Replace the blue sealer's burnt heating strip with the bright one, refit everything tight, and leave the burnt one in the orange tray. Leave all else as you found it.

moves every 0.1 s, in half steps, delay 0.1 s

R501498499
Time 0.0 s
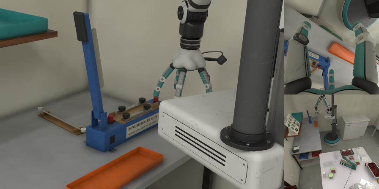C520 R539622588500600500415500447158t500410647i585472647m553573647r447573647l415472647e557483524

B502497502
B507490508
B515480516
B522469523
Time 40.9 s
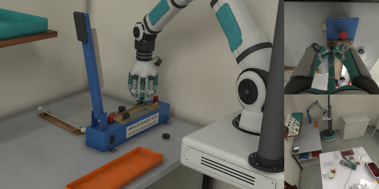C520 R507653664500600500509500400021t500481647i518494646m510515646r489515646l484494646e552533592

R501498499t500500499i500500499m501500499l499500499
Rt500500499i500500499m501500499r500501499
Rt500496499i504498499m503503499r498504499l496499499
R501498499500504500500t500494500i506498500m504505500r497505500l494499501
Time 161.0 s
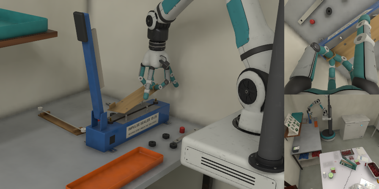C520 R518641656501600500420501560003t500492631i599468641m506509633r495509633l405469643e561524582

R503498500
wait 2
R501498499
R489498501500510500500
R463498505500528500500
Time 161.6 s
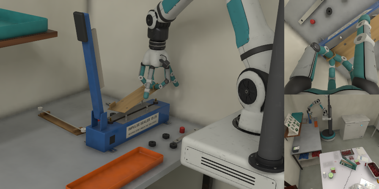C520 R518641656501600500420501560003t500492631i599468641m506509633r495509633l405469643e561524582

R435498510500546500500
R413498514499564501500t501520481r508479479
R398498516500576503500
R392500517501580501500
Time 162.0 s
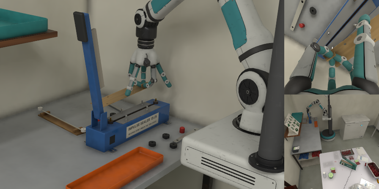C520 R505640658501600499443501582003t500492631i599468641m506509633r495509633l405469643e555528585

R391500518501582501500
R389502520501584501500
R391510518501584501500
R393522518500582503500
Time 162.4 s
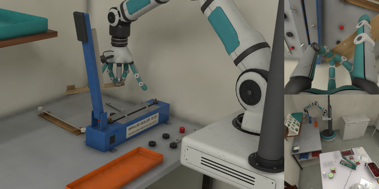C520 R481641663501600500500500600003t500492632i599468641m506509633r495509633l405469643e542539591

R403540516500582503500
R417562515501582501500
R440576511501574501500m490479477r507478478
R469578505501560501500
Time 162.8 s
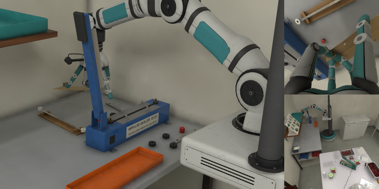C520 R460650666501600500558500582003t500492632i599468641m506509633r495509633l405469643e529558597

R490560502500540503500
R501528501500518503500
R504504501
R503498500501500501500
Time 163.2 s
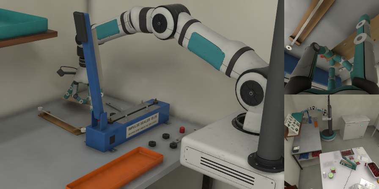C520 R455662667500600499580500560003t500492632i599468641m506509633r495509633l405469643e525568599

hold
R503504500
R503516500
R503526500
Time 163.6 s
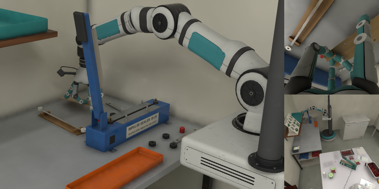C520 R455663667500600500580500560003t500492632i599468641m506509633r495509633l405469643e525568599

R501532501
R501530501
R503530500
R504530498
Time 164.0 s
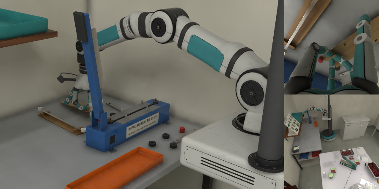C520 R455669667500600500580500560003t500492632i599468641m506508633r495508633l405469643e524572600

R504528498t501521479m490480478r506479479
R503520500t500513489m494488489r505488490l497499498
R503510500t500502498m499499499r501499499l499500500
Rt500500499m500501500r500501500
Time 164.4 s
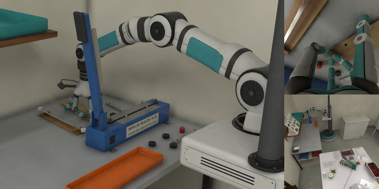C520 R455676667500600500580500560003t500491633i599468641m506508633r494508632l405469643e523575601

Rt500499499m500501500
Rt500499499m500501500r500501500l501500501
Rm500501500r500501500
Rt500495500i502499498m502504500r498504500l499500499
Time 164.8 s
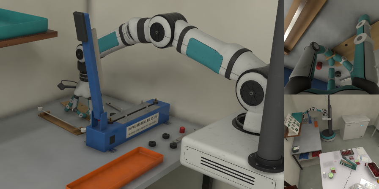C520 R455676667500600500580500560006t500489633i599468641m507509633r493509633l404469643e523575601

R501498499t500492499i506498495m504506499r496506499l490497493
Rt500492500i508497493l483495487
Rr497504500l482494485
Ri513496489l494498495
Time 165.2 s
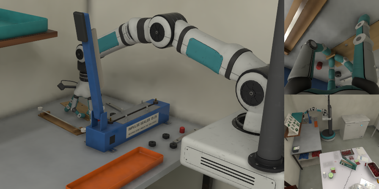C520 R455676667500600500580500560018t500482632i600467640m510514633r490514632l398467639e523575601

Rl496499496
Rl496499496
Rl494498494
Ri502499498l495498495
